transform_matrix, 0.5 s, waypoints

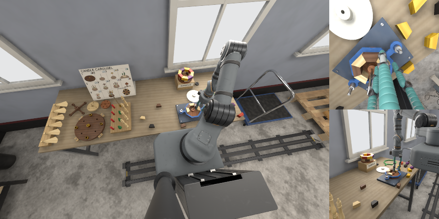R 416 -226 77, 0 0 -100, 1 -100 0, 49. Base. Camera 3 158 938, 46 -7 -89, -16 -99 0
matrix: 1.000 0.006 0.002 0.416 0.006 -1.000 0.002 -0.226 0.002 -0.002 -1.000 0.077; gripper: 0.049
base: 0.000 0.000 0.000

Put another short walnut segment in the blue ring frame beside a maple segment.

matrix: 0.996 -0.093 -0.003 0.458 -0.093 -0.996 0.003 -0.212 -0.003 -0.002 -1.000 0.107
